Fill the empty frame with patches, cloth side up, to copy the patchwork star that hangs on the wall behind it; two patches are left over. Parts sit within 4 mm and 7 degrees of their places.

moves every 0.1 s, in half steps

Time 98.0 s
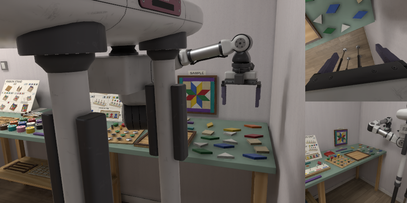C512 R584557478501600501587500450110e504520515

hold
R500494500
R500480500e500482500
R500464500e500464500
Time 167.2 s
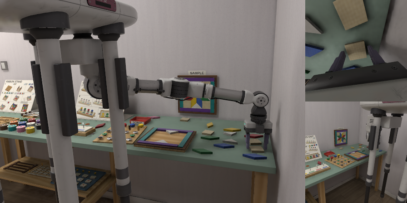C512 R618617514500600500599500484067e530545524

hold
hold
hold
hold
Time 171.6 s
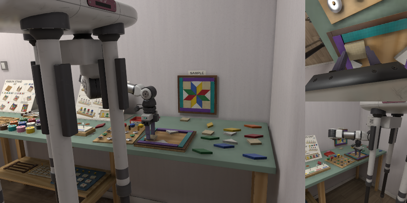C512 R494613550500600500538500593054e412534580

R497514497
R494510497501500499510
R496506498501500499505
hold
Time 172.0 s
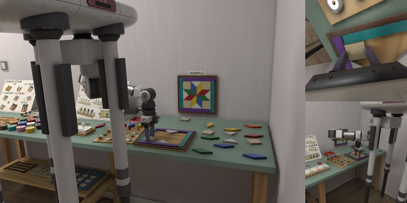C512 R494615549500600500538500593054e412535580

hold
hold
hold
hold
hold
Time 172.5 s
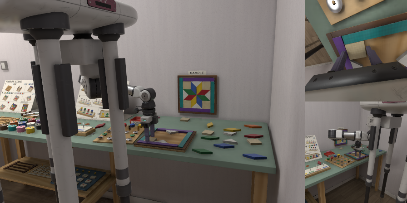C512 R494615549500600500538500593059e411535580

R500486500
R504468502500500500508
R522452506500502500500
R548446516499506501500
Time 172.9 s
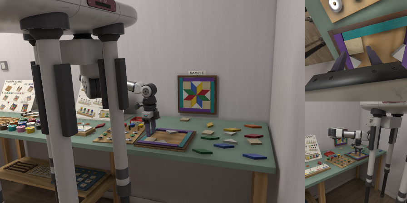C512 R496608550500600500538500592059e412532580

R578460525499508501500
R598480532500508500500
R609496535500508500500
R611500536500508500500
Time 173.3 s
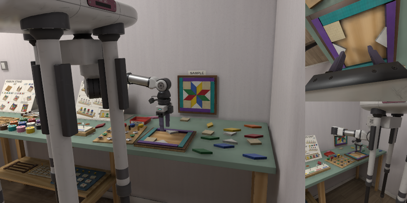C512 R517604557500600500544501590067e430530585

R611502533500508500500
R611502533501508499500
R611500536501508499500
R611500536501508499500
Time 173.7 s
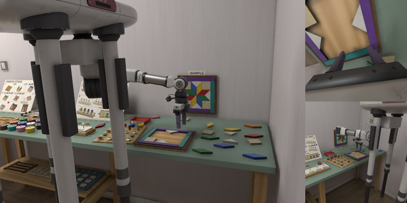C512 R539603564499600500549501587067e451532586

R611502536501508499500
R611504536501508499500
R611506536500508500500
R606508535500508500500
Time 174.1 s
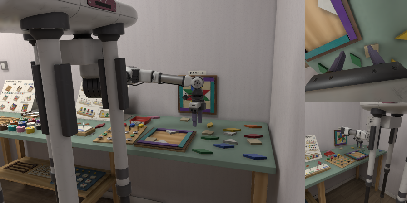C512 R562604571499600499554501584067e471534582

R592516531501506499500
R574524526
R548530519501502499500
R527530511
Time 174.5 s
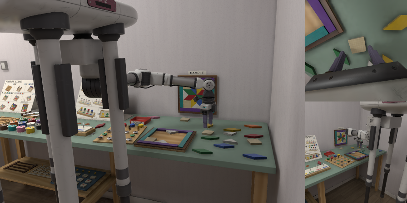C512 R576608575499600499556501583067e486537576

R511520506
hold
hold
hold
R496518501
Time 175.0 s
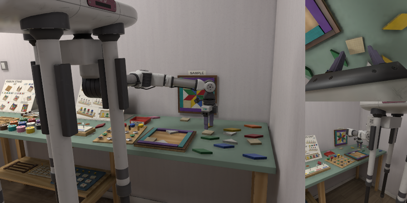C512 R576610576500600500556500583067e487539576

R494534503
R494540503
R497528503
R499516499
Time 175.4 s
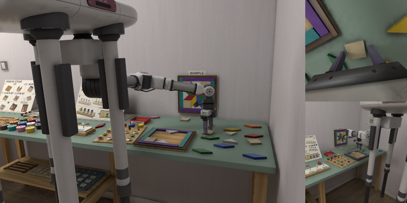C512 R576617576500600500556500583067e487542575

hold
hold
R500500500500500500485
hold
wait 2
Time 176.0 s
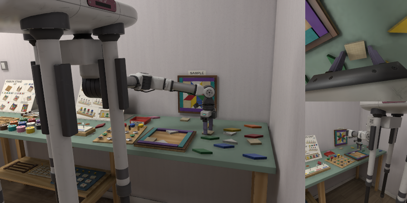C512 R576618576500600500556500583067e487542575

hold
hold
R500500500500500500495
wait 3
R501486501
R497468500500498500500
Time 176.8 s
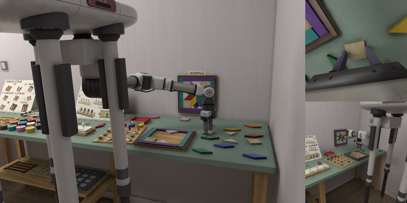C512 R576617576500600500556500583054e487542575

R483446497500494500500
R461438493500488500500e458472523
R430450486500484500500
R403472478500482500500
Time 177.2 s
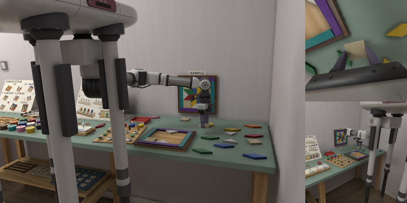C512 R568606575500600500550500587054e479536580

R389490475500484500500
R389500475499484501500
R399508477499486501500
R412512479499488501500
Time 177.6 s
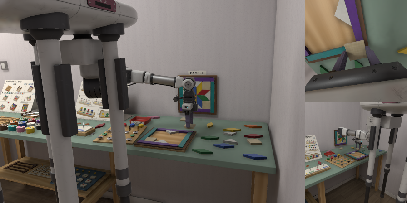C512 R546605570501600501540499592054e458534585

R437518485
R462520492
R485514495
R496506498
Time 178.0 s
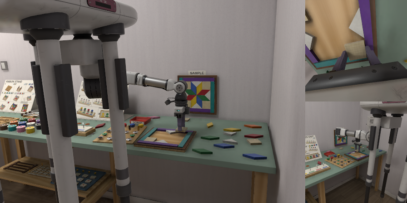C512 R537609568500600500537500593054e450535586

hold
R500500500
R500502500
R500510500
R500520500
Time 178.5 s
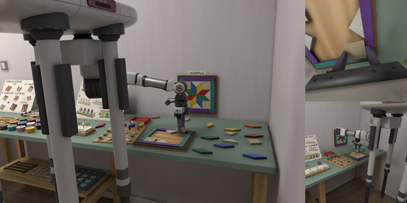C512 R537610568500600500537500593054e450535586

R501522499
R503520500
R504514504
R505512506500500500510
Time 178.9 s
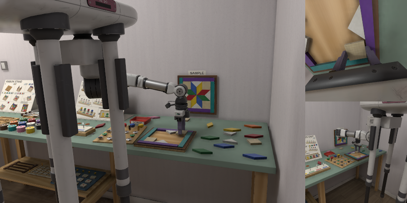C512 R537614568500600500537500593054e451537586

R504506504500500500505
hold
hold
hold
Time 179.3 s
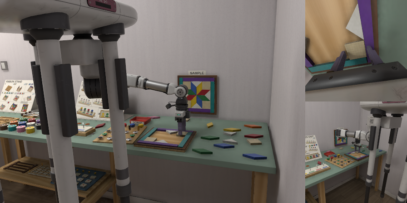C512 R538614568500600500537500593064e451538586

hold
hold
hold
R501488501
R504472502500498500491
